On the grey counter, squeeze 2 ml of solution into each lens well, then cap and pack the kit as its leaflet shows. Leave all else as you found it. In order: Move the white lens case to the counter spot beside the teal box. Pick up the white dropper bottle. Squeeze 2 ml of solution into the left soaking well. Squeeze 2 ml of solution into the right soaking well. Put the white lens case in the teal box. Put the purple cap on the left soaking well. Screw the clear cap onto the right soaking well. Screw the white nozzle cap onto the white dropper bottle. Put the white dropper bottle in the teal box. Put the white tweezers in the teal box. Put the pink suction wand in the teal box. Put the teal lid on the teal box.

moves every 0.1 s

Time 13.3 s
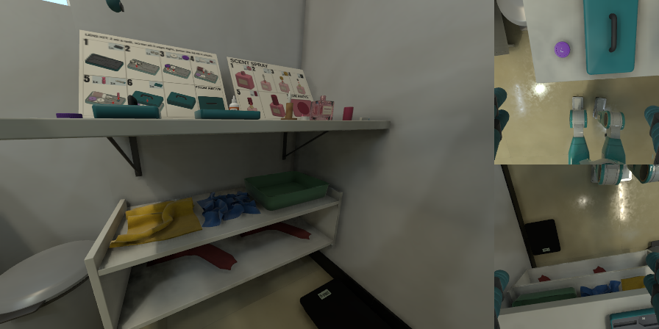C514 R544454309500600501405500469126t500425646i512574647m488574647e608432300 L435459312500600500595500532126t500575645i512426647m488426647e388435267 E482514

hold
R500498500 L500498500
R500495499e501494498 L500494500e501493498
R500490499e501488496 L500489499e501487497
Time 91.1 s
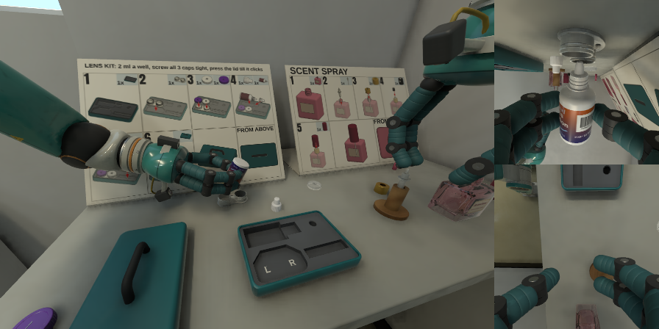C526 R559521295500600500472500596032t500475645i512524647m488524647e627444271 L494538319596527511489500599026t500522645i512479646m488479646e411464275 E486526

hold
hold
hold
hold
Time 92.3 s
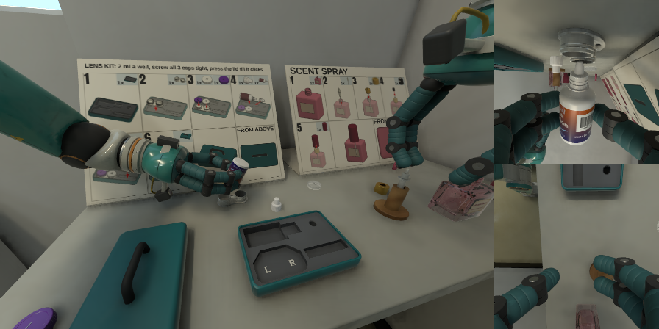C526 R559521295500600500472500596032t500475645i512524647m488524647e627444271 L494538319596527511489500599026t500522645i512479646m488479646e411464275 E486526

hold
hold
hold
hold
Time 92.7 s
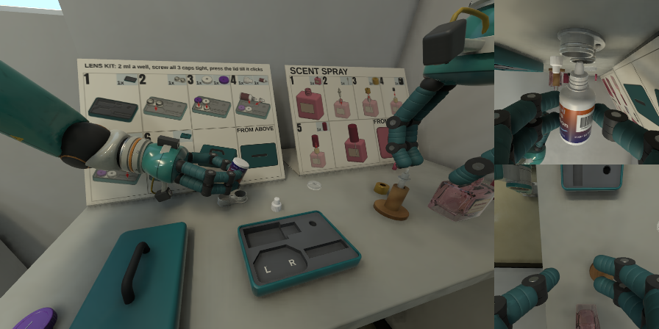C526 R559521295500600500472500596032t500475645i512524647m488524647e627444271 L494538319596527511489500599026t500522645i512479646m488479646e411464275 E486526

hold
hold
hold
hold
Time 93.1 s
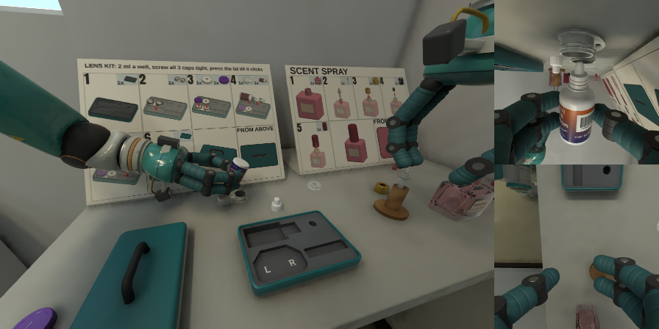C526 R559521295500600500472500596032t500475645i512524647m488524647e627444271 L494538319596527511489500599026t500522645i512479646m488479646e411464275 E486526

hold
hold
hold
hold
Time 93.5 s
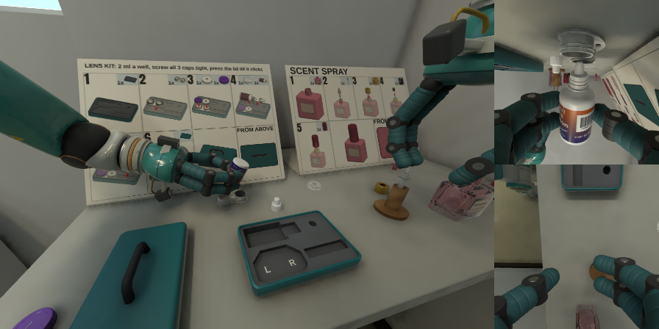C526 R559521295500600500472500596032t500475645i512524647m488524647e627444271 L494538319596527511489500599026t500522645i512479646m488479646e411464275 E486526

hold
hold
hold
hold
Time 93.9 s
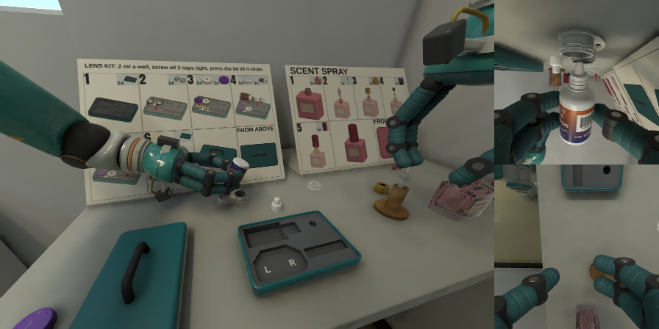C526 R559521295500600500472500596032t500475645i512524647m488524647e627444271 L494538319596527511489500599026t500522645i512479646m488479646e411464275 E486526

hold
hold
hold
hold
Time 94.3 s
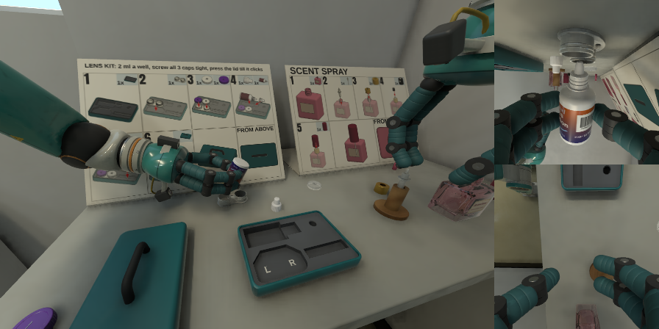C526 R559521295500600500472500596032t500475645i512524647m488524647e627444271 L494538319596527511489500599026t500522645i512479646m488479646e411464275 E486526

hold
hold
hold
hold
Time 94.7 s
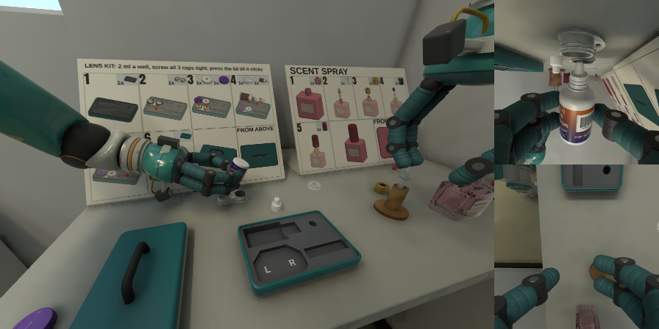C526 R559521295500600500472500596032t500475645i512524647m488524647e627444271 L494538319596527511489500599026t500522645i512479646m488479646e411464275 E486526

hold
hold
hold
hold
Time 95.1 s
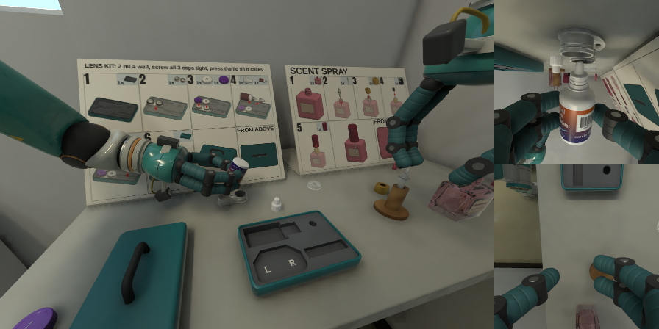C526 R559521295500600500472500596032t500475645i512524647m488524647e627444271 L494538319596527511489500599026t500522645i512479646m488479646e411464275 E486526

hold
hold
hold
hold
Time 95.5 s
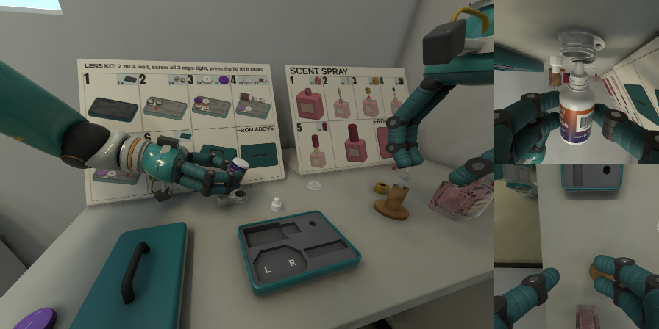C526 R559521295500600500472500596032t500475645i512524647m488524647e627444271 L494538319596527511489500599026t500522645i512479646m488479646e411464275 E486526

hold
hold
hold
hold
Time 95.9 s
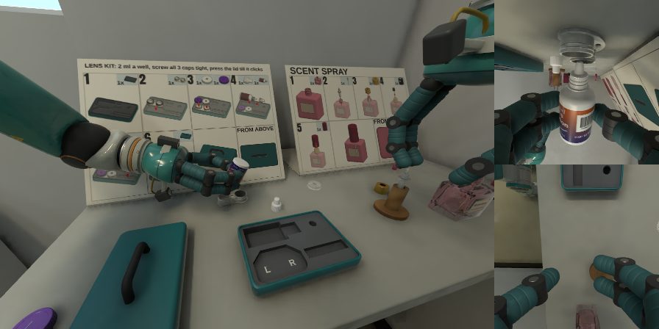C526 R559521295500600500472500596032t500475645i512524647m488524647e627444271 L494538319596527511489500599026t500522645i512479646m488479646e411464275 E486526

hold
hold
hold
hold
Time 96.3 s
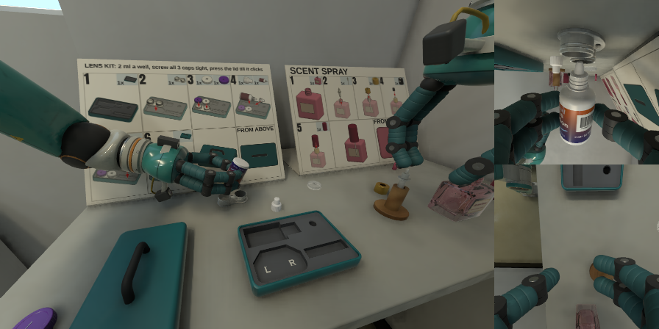C526 R559521295500600500472500596032t500475645i512524647m488524647e627444271 L494538319596527511489500599026t500522645i512479646m488479646e411464275 E486526

hold
hold
hold
hold
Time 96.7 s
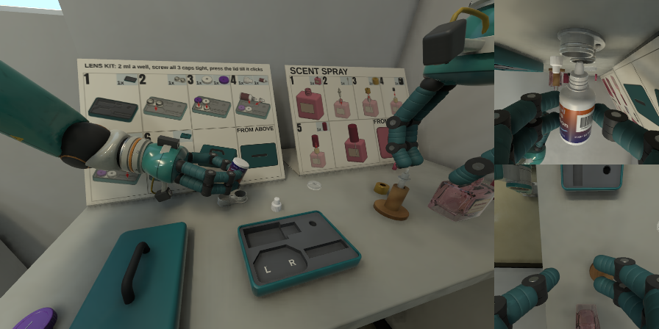C526 R559521295500600500472500596032t500475645i512524647m488524647e627444271 L494538319596527511489500599026t500522645i512479646m488479646e411464275 E486526

hold
hold
hold
hold
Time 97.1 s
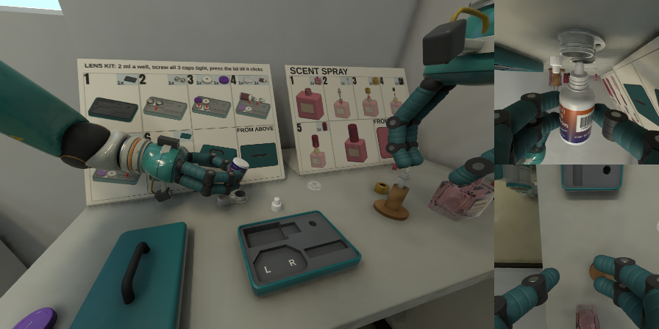C526 R559521295500600500472500596032t500475645i512524647m488524647e627444271 L494538319596527511489500599026t500522645i512479646m488479646e411464275 E486526

hold
hold
hold
hold
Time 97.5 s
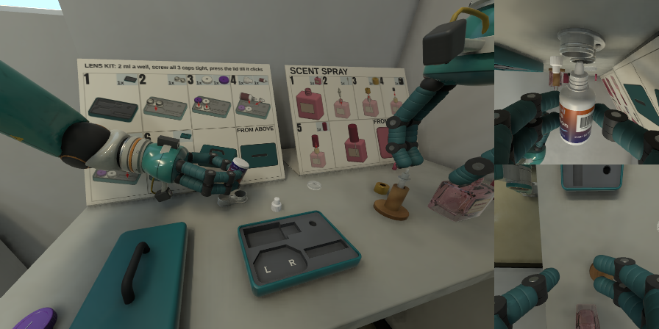C526 R559521295500600500472500596032t500475645i512524647m488524647e627444271 L494538319596527511489500599026t500522645i512479646m488479646e411464275 E486526

hold
hold
hold
hold
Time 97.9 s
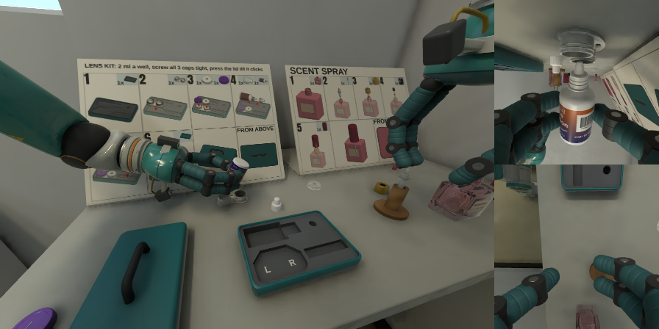C526 R559521295500600500472500596032t500475645i512524647m488524647e627444271 L494538319596527511489500599026t500522645i512479646m488479646e411464275 E486526

hold
hold
hold
hold
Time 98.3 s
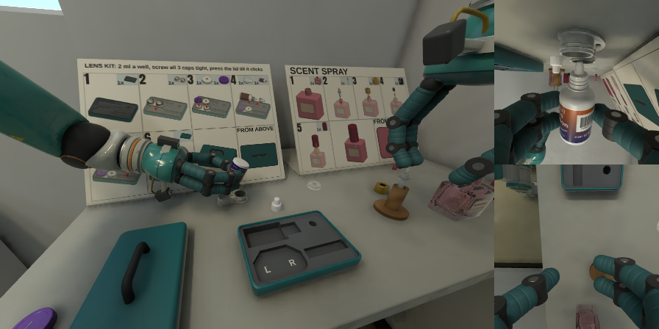C526 R559521295500600500472500596032t500475645i512524647m488524647e627444271 L494538319596527511489500599026t500522645i512479646m488479646e411464275 E486526

hold
hold
hold
hold
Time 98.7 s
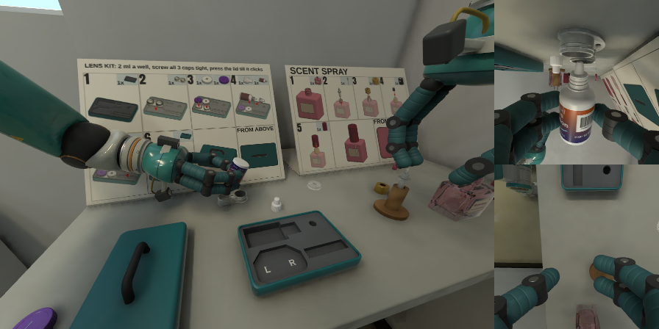C526 R559521295500600500472500596032t500475645i512524647m488524647e627444271 L494538319596527511489500599026t500522645i512479646m488479646e411464275 E486526

hold
hold
hold
hold
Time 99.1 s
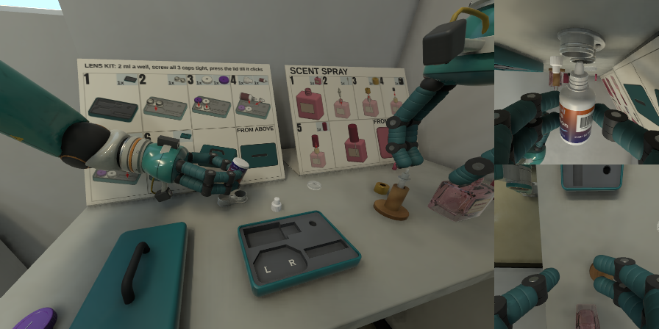C526 R559521295500600500472500596032t500475645i512524647m488524647e627444271 L494538319596527511489500599026t500522645i512479646m488479646e411464275 E486526

hold
hold
hold
hold
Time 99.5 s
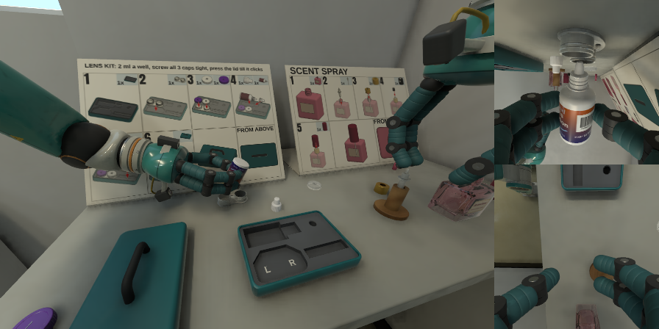C526 R559521295500600500472500596032t500475645i512524647m488524647e627444271 L494538319596527511489500599026t500522645i512479646m488479646e411464275 E486526

hold
hold
hold
hold
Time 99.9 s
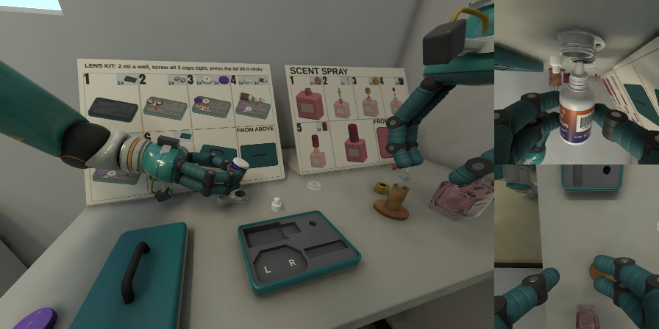C526 R559521295500600500472500596032t500475645i512524647m488524647e627444271 L494538319596527511489500599026t500522645i512479646m488479646e411464275 E486526

hold
hold
hold
hold
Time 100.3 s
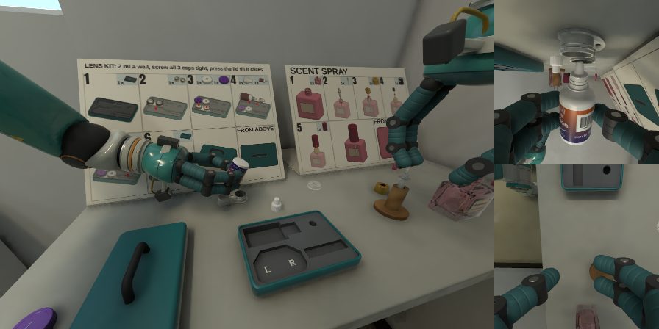C526 R559521295500600500472500596032t500475645i512524647m488524647e627444271 L494538319596527511489500599026t500522645i512479646m488479646e411464275 E486526

hold
hold
hold
hold
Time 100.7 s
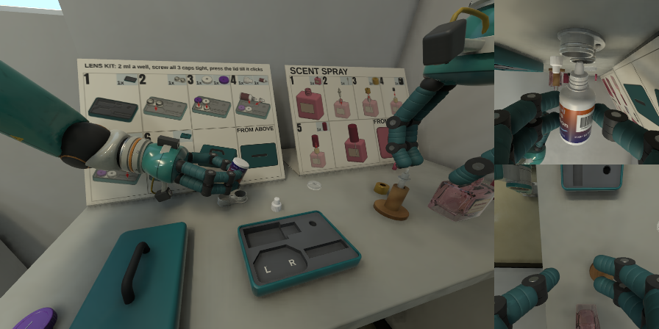C526 R559521295500600500472500596032t500475645i512524647m488524647e627444271 L494538319596527511489500599026t500522645i512479646m488479646e411464275 E486526

hold
hold
hold
hold
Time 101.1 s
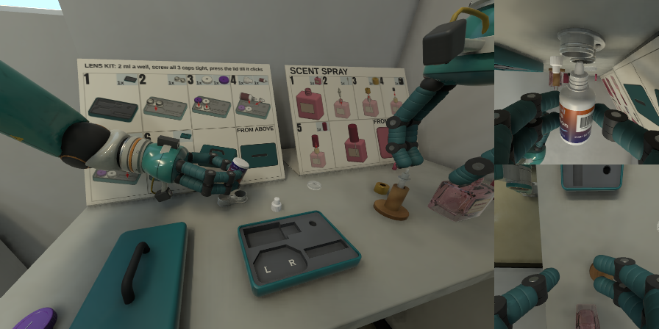C526 R559521295500600500472500596032t500475645i512524647m488524647e627444271 L494538319596527511489500599026t500522645i512479646m488479646e411464275 E486526

hold
hold
hold
hold
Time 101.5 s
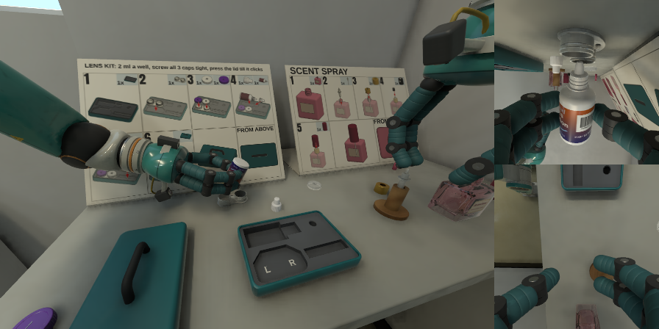C526 R559521295500600500472500596032t500475645i512524647m488524647e627444271 L494538319596527511489500599026t500522645i512479646m488479646e411464275 E486526

hold
hold
hold
hold
